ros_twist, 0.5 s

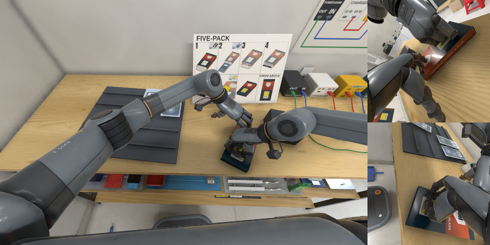R 347 -218 28, -22 -1 -98, 72 68 -17, 0, tips 18 43 107, 25 55 108, 6 45 63, -14 43 56. L 491 -228 28, 15 -17 -97, 58 81 -5, 96, tips 17 28 115, 31 -120 114, 6 -121 116, -20 -122 112. Base. Head -4 53. Camera 123 -5 534, 60 -4 -80, -7 -100 0

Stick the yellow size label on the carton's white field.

right_twist: {linear: {x: 0.001, y: 0.003, z: 0.004}, angular: {x: 0.00, y: 0.00, z: 0.00}}
right_gripper: {position: 0.000}
right_thumb: {thumb_x: 0.000, thumb_y: 0.000, thumb_z: 0.000}
right_index: {index_x: 0.000, index_y: 0.000, index_z: 0.000}
right_middle: {middle_x: 0.000, middle_y: 0.000, middle_z: 0.000}
right_ring: {ring_x: 0.000, ring_y: 0.000, ring_z: 0.000}
left_twist: {linear: {x: 0.000, y: 0.000, z: 0.000}, angular: {x: 0.00, y: 0.00, z: 0.00}}
left_gripper: {position: 0.096}
left_thumb: {thumb_x: 0.000, thumb_y: 0.000, thumb_z: 0.000}
left_index: {index_x: 0.000, index_y: 0.000, index_z: 0.000}
left_middle: {middle_x: 0.000, middle_y: 0.000, middle_z: 0.000}
left_ring: {ring_x: 0.000, ring_y: 0.000, ring_z: 0.000}
cmd_vel: {linear: {x: 0.000, y: 0.000}, angular: {z: 0.000}}
head: {pan: 0.00, tilt: 0.00}
